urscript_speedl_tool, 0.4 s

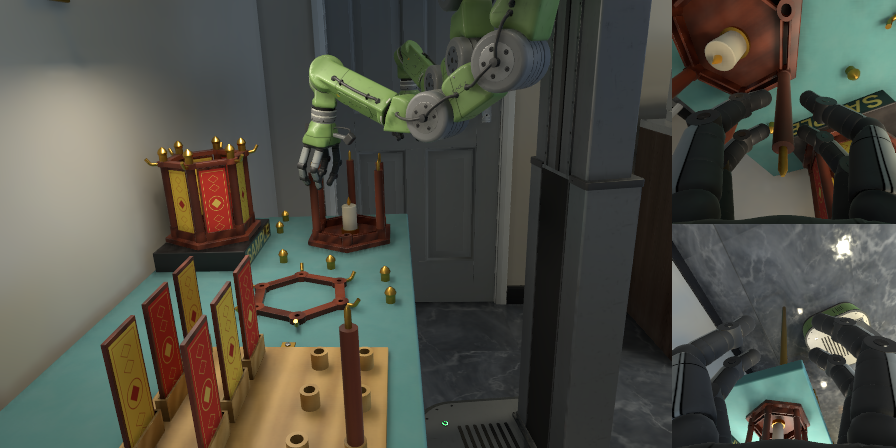R 228 263 1693, 0 100 0, 91 0 -41, 51, tips 18 -33 147, 18 33 147, -18 32 146, -18 -32 146. L -60 288 1238, -14 98 11, -59 0 -81, 25, tips 18 21 147, 18 -19 147, -18 -22 147, -18 22 147. Base. Camera 455, -2 31 95, 100 6 0

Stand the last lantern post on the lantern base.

speedl(in_tool([0.000, 0.000, 0.000, 0.00, 0.00, 0.00]), a=5) # right
rq_move(153) # right
set_thumb([0.000, 0.000, 0.000]) # right
set_index([0.000, 0.000, 0.000]) # right
set_middle([0.000, 0.000, 0.000]) # right
set_ring([0.000, 0.000, 0.000]) # right
speedl(in_tool([-0.003, 0.000, -0.016, 0.00, 0.00, 0.00]), a=5) # left
rq_move(194) # left
set_thumb([0.000, 0.000, 0.000]) # left
set_index([0.000, 0.000, 0.000]) # left
set_middle([0.000, -0.003, 0.000]) # left
set_ring([0.000, 0.000, 0.000]) # left
set_base([0.000, 0.000, 0.000])
